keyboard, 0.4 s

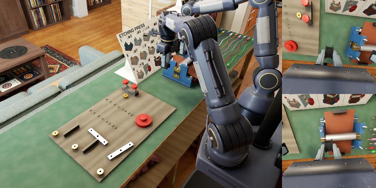R 239 580 1083, 0 100 1, 63 -1 78, 25. L 130 581 953, 1 100 0, 63 0 78, 25. Base. Camera 773, 1 64 77, 100 -1 0

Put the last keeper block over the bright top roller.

R> d2 f1 w3 x24 L> d2 w3 x24 B 0 -93 0.1
